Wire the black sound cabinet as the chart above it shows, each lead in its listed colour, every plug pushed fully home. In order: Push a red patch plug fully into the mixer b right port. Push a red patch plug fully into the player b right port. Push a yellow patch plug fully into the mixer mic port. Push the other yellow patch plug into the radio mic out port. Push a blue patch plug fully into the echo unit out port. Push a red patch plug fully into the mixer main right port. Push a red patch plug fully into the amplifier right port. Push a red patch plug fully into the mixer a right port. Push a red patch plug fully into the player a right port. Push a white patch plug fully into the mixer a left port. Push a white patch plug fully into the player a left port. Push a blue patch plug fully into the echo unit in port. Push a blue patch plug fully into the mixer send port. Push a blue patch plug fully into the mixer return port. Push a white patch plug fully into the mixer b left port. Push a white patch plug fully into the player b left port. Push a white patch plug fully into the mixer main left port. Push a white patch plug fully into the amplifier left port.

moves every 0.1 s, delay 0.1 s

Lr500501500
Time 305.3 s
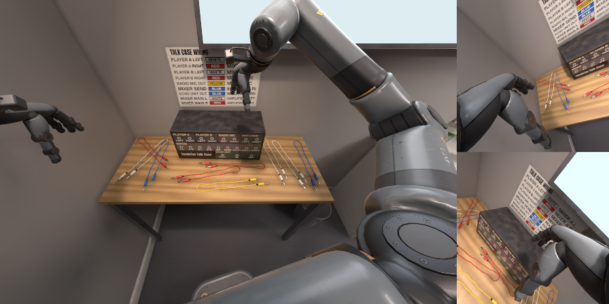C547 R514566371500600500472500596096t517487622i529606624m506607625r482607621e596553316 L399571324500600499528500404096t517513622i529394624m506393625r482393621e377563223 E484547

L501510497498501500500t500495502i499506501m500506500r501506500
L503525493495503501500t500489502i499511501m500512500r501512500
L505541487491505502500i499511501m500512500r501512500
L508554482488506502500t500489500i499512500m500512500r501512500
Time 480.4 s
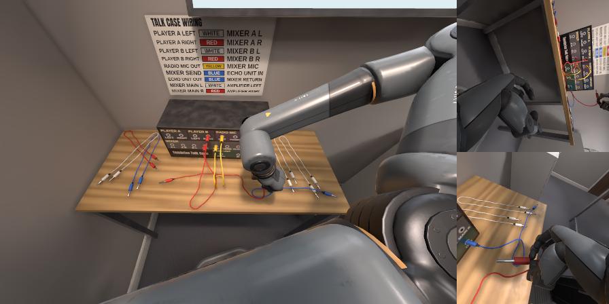C552 R536623318472593526591534475000t516533608i524548609m506543570r487541562e598527311 L467679231586480548534451420012t517474608i526434609m506456575r487460566e449597161 E484552

R512520537501517508500
R504530531501515508500
R500533522502513507500t502506498i500494496r500500499
R500530513502510506500
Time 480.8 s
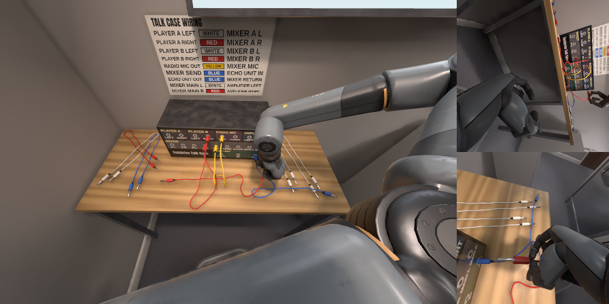C552 R539632330469589533580543457000t516533608i524548609m506543570r487541562e602531309 L468679231586481548534451420012t517474608i526434609m506456575r487460566e449597161 E484552

R500524508501506503500t502507497i500493495m500501499r500500498
R500516504501502501500
R499508502t502508497i500492494m500501498
hold
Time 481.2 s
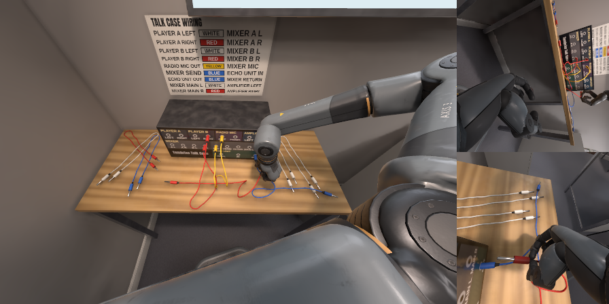C552 R539641334468587537574547452000t516533608i524548609m506544569r487541561e600536312 L468679231586481548534451420012t517474608i526434609m506456575r487460566e449597161 E484552

Rt502509496i499491493m500500498r500501498
hold
Rt502510495i499490492m500500498
hold
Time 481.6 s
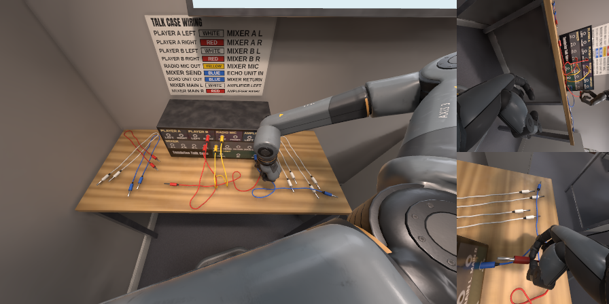C552 R539641334468587537574547453000t516533607i524548609m506544567r487542559e600536313 L468679231586480548534451420012t517474608i526434609m506456575r487460566e449597161 E484552

Rt502511495i499489491m500500498r500501499
hold
hold
R501500504500499500500
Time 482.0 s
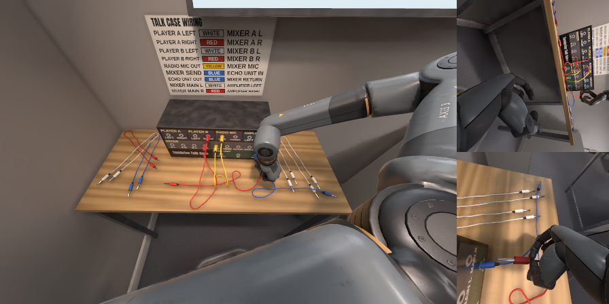C552 R539641334468587537574547453000t516533607i524548609m506544565r486543558e600536313 L468679231586480548534451420012t517474608i526434609m506456575r487460566e449597161 E484552

R501500509500497500500t503510496i499490492m500501499r500500499
R502501512500496500500t502507498i499493495
R502502514500495499500t502503499i500496497m500500502r500499501
R502501513500496499500m500499504r500499503
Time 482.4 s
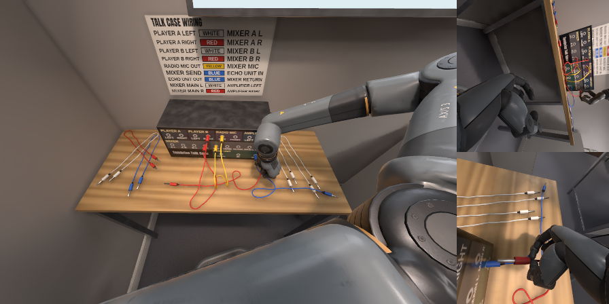C552 R540642338467587535577547456000t516534607i524548609m506545564r486543557e600536313 L468679231586480548534451420012t517474608i526434609m506456575r487460566e449597161 E484552

R501500512500498500500
R501500511500499500500i500495496m500499503r500499503
R501500510t502505498i500494496
R500499509
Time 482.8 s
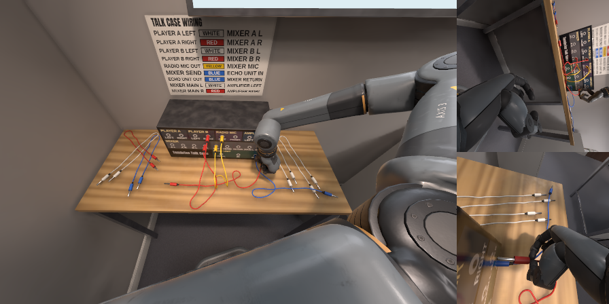C552 R540642343466588534578546458000t516533607i524548609m506544568r487541561e599536313 L468679231586480548534451420012t517474608i526434609m506456575r487460566e449597161 E484552

R500499507t502506498i500493495
R501498505
R502496504501500501500t502508497i499492494m500501498r500501499
R502495505
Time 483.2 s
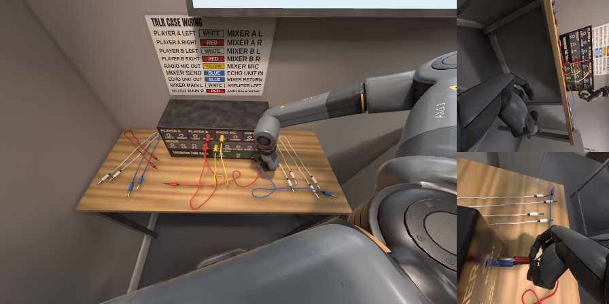C552 R540642345466588533578546458000t516533607i524548609m506544569r487541561e599537314 L468679231586480548534451420012t517474608i526434609m506456575r487460566e449597161 E484552

R502495506502501501500
Rt502509496i499490493m500500499r500500498
R500498506501500501500
Rt503510496i499489492m500500498r500500498
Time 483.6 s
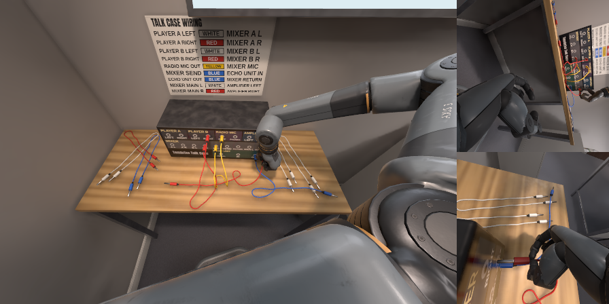C552 R541640345465587535578548458000t516534607i524548609m506545567r487542560e600536313 L468679231586480548534451420012t517474608i526434609m506456575r487460566e449598161 E484552

hold
Rt503511495i499488491m500500498r500501498
R499499503
R499499499
R499499495
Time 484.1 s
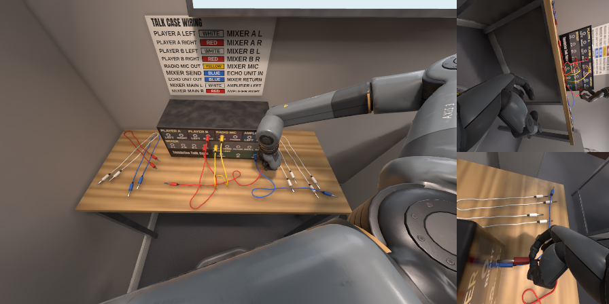C552 R541640345465587535577548459000t516534607i524548609m506544564r486543557e601536312 L468679231586480548534451420012t517474608i526434609m506456575r487460566e449597161 E484552

R500500491t503508496i499491493m500501499
R500500491t503505498i500493495m500501500
R500500494t502503499i499495497m500500502r500499502
Rm500499504r500499503
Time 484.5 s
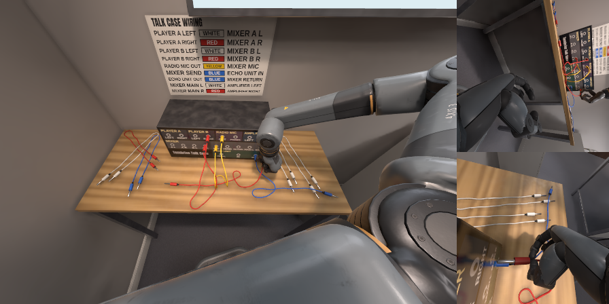C552 R541640342464587535577548459000t516534607i524548609m506545564r486543557e602536311 L468679231586480548534451420012t517474608i526434609m506456575r487460566e449597161 E484552

hold
R500500500t502504498i499494496m500499503r500499503
hold
Rt502506498i499493495r500500501
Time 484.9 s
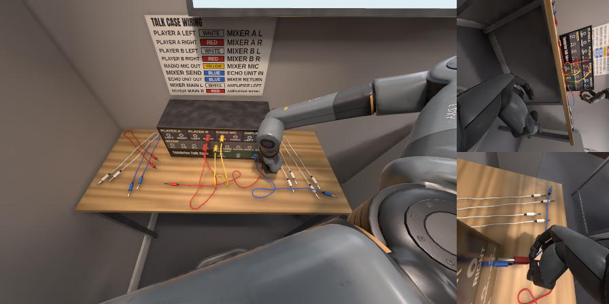C552 R541640341465587535577548459000t516533608i524548609m506544568r487541560e602536311 L468679231586480548534451420012t517474608i526434609m506456575r487460566e449597161 E484552

R499502501499502500500t502507497m500500499r500500499
R497505503497504501500
R496507504497505501500t503508497i500492494m500501498
R497507504498504501500r500501499
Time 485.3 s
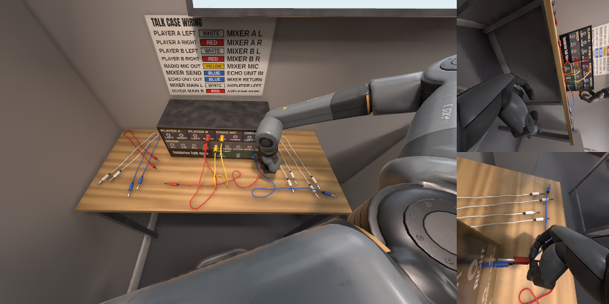C552 R540641342465587534575548455000t516533607i524548609m506544568r487541560e601536312 L468679231586480548534451420012t517474608i526434609m506456575r487460566e449597161 E484552

R498505502499502501500t503509496i500491493m500501498r500501498
hold
Rt503510495i499490492m500500498
Rt503511495r500500499
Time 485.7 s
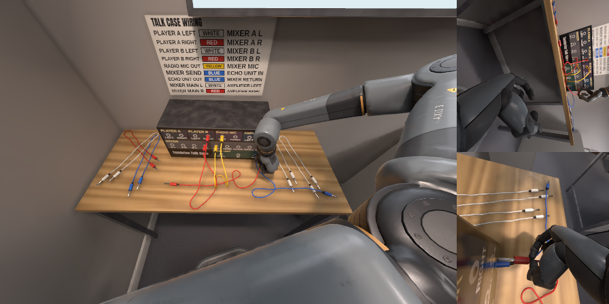C552 R539643343466588534574548452000t516533607i524548609m506545566r487542558e599538314 L468679231586480548534451420012t517474608i526434609m506456575r487460566e449597161 E484552

Ri499489491
R499499503t503512495m500500499r500501499
R499499506e497497502
R500499507
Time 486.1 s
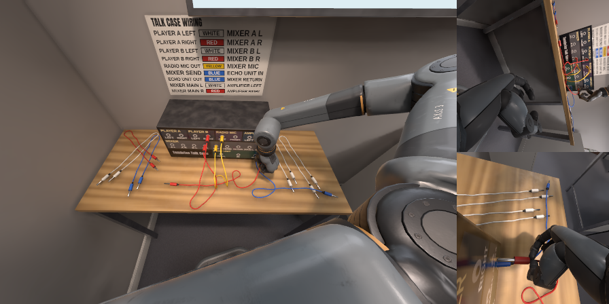C552 R539643344465587534574548452000t516534607i524548609m506545564r486543557e599538314 L468679231586480548534451420012t517474608i526434609m506456575r487460566e449597161 E484552

R500499505
R501499504
R501499503
R502497502
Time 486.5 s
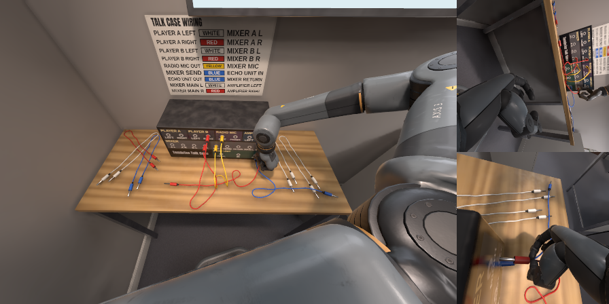C552 R539643346465588534574548452000t516534607i524548609m506545564r486543557e599537314 L468679231586480548534451420012t517474608i526434609m506456575r487460566e449597161 E484552

R503495502501499500500
R503494502
R503494502501498500500
R502496501
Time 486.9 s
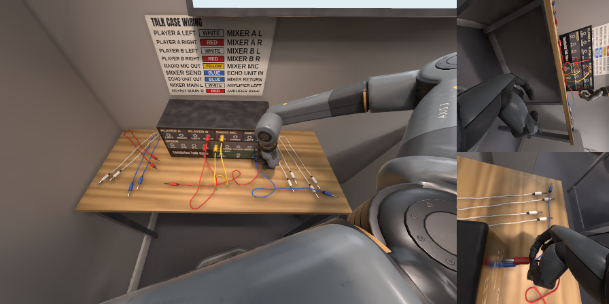C552 R540641347465587534574548453000t516534607i524548609m506545564r486543557e600536313 L468679231586480548534451420012t517474608i526434609m506456575r487460566e449597161 E484552

R501498501
hold
hold
R500500502
R500500506
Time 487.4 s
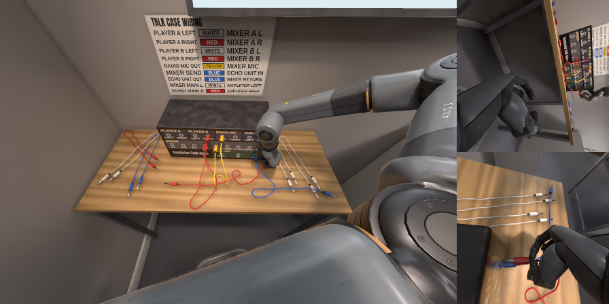C552 R541640347465587534575548454000t515534607i524548609m506545564r486543557e600536312 L468679231586480548534451420012t517474608i526434609m506456575r487460566e449597161 E484552

R500499510
R500499512
R500500509
R500500510
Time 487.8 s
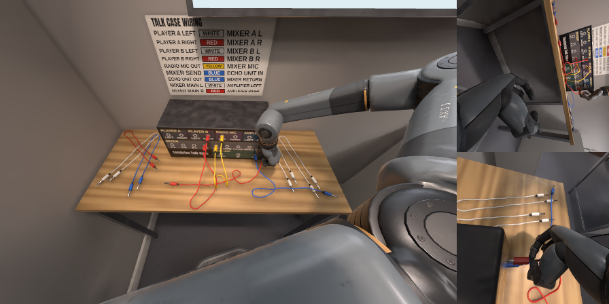C552 R541640349465587534575548454000t515534607i524548609m506545564r486543557e600536313 L468679231586480548534451420012t517474608i526434609m506456575r487460566e449597161 E484552

R500500512
R500500514
R500500513
R500501509501500500500
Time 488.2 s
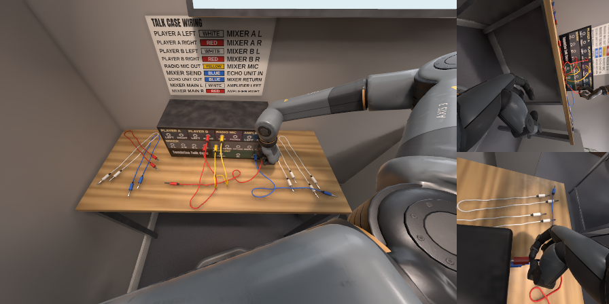C552 R541640352465587534575548454000t515535607i524549609m506545564r486543557e599537314 L468679231586480548534451419012t517474608i526434609m506456575r487460566e449597162 E484552

R500500508
R500500510
R500500510
R500500511
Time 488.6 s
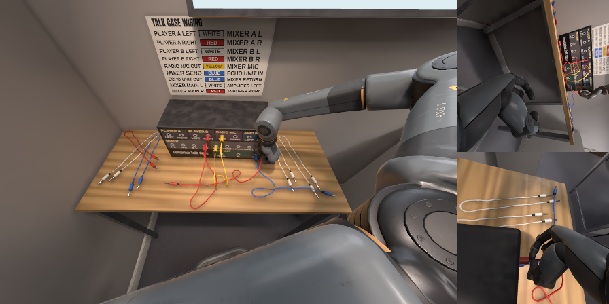C552 R541640353465587534575548454000t515535607i524549609m506545564r486543557e599537315 L468679231586480548534451419012t517474608i526434609m506456575r487460566e449597162 E484552

R500500512
R500500513
hold
R500501513502501500500
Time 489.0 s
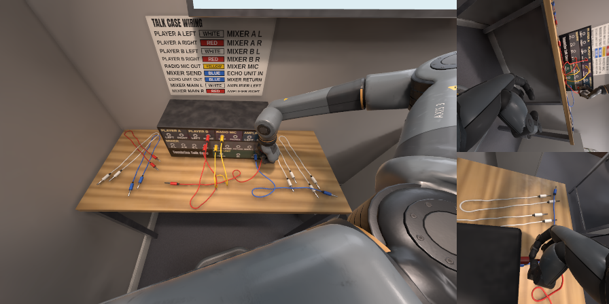C552 R541640353465587534575548454000t515535607i524549609m506545564r486543557e599537315 L468679232586480548534451419012t517474608i526434609m506456575r487460566e449598162 E484552

R500501514
hold
hold
hold
R499501500t503509495i499489492
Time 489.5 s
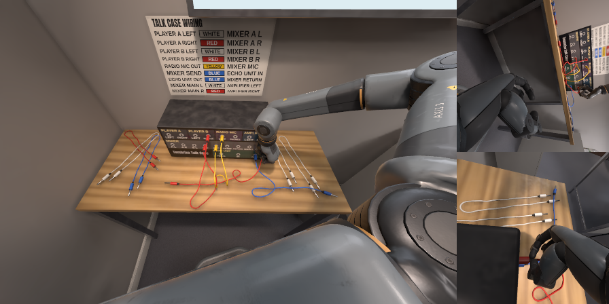C552 R541640353466587535575548454000t515535607i524549609m506545564r486543557e599537316 L468679232586480548534451419012t517474608i526434609m506456575r487460566e449597162 E484552

R499500497t503503498i500498496m500499503r500499503
Rt502496500i501511500m500500506r500497507
Rt502492502i502517501m500499510r500499507
Rt501491502i501517501r500500506
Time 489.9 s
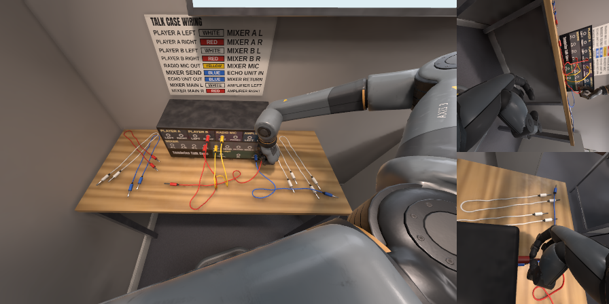C552 R540640351465587536574549454000t517533607i525554608m506544568r487541562e599536313 L468678231586481548534451420012t517474608i526434609m506456575r487460566e449597160 E484552

R501499498t500494501i501509501m500500505r500500504
R504493497
R507485494t500500499r500499501
R508479487
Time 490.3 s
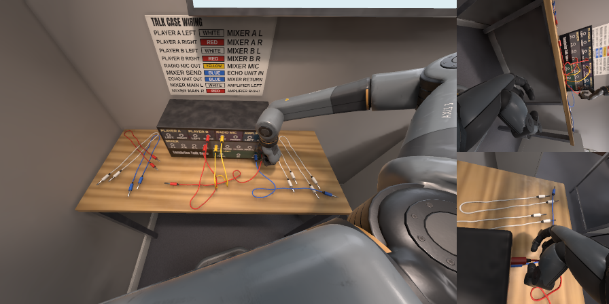C552 R542637350465587536575549454012t517526608i526567609m506544575r487541567e602535311 L468679231586481548534451420012t517474608i526434609m506456575r487460566e449597160 E484552

R507477479
R506478472
R505477469
R504473471
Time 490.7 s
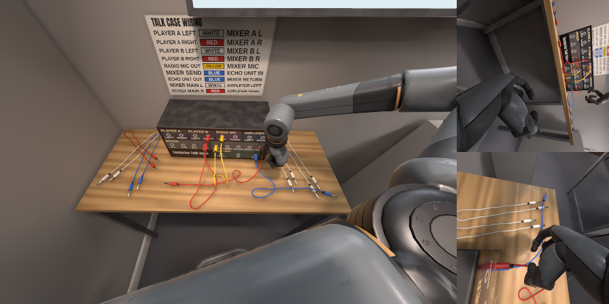C552 R545628341465587536574549454012t517527607i526567609m506544575r487540567e607532304 L468679231586480548534451420012t517474608i526434609m506456575r487460566e449597161 E484552

R503468477
R501464486
R504464496499498500500
R525474513496491498500
